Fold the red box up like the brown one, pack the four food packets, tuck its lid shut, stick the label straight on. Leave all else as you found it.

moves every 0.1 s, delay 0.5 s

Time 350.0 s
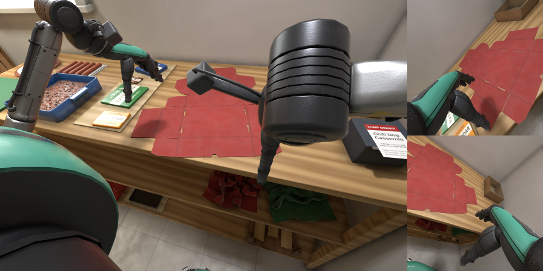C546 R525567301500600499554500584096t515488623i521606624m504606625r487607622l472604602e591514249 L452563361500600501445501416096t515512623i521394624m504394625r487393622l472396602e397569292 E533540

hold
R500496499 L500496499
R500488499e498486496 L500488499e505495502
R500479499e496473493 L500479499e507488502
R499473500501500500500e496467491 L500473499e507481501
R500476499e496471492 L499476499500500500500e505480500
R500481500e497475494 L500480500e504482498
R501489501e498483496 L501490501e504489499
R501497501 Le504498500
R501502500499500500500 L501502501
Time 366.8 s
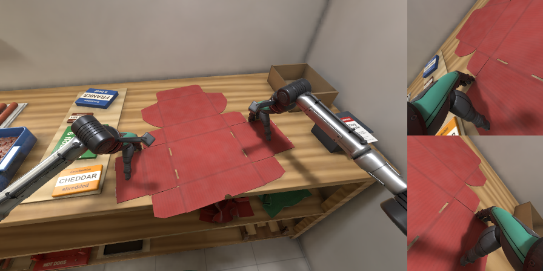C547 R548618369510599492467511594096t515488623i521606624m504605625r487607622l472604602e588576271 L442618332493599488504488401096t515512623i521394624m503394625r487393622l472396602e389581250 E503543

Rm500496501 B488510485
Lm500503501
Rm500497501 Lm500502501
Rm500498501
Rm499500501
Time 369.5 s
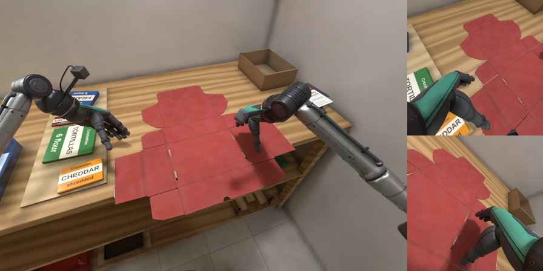C547 R529606345502600498467502594096t515488623i521606624m504606626r487607622l472604602e595581265 L432600342561568459500448415096t515512623i521394624m504394626r487393622l472396602e394580260 E503543

R490517486e501505491 L493501511486492477500
R496520494e501503493 L498511511488493480500
R499520498500500500500e501502494 L501519509491495485500
R500513500 L503515505495497492500
L502506501
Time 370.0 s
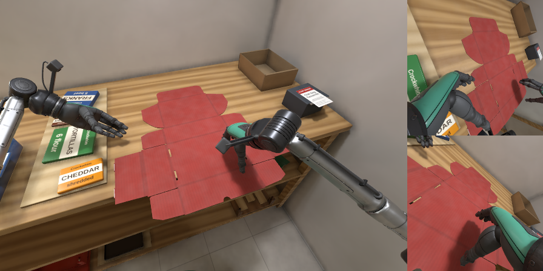C547 R517609329496600502466497594096t515488623i521606624m504606626r487607622l472604602e594586258 L428595347587525456484431429096t515512623i521394624m504394626r487393622l472396602e400579269 E503543

hold
hold
R500500500 L499500500
R500504499501500500500
R501508498503500501500
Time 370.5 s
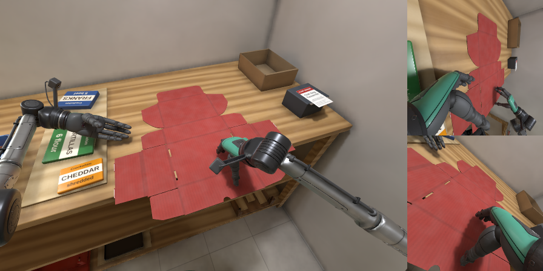C547 R515617327495600502466496594096t515488623i521606624m504606626r487607622l472604602e595587255 L427599352593494463470427438096t515512623i521394624m504394626r487393622l472396602e405578275 E503543

R501508497506500502500
R501505497509500503500
R501504496510500503500
R501504497511500504500
R501504497511500504500
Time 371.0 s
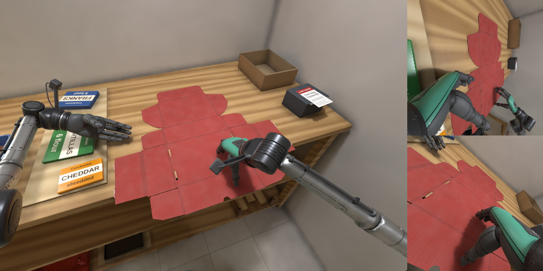C547 R515617327495600503466496594096t515488623i521606624m504606626r487607622l472604602e595587255 L427600352593494463471427438096t515512623i521394624m504394626r487393622l472396602e405578275 E503543

R501504498511500504500
R501504497511500504500
R501504498512500504500
R501504498512500504500
R501504498511500504500
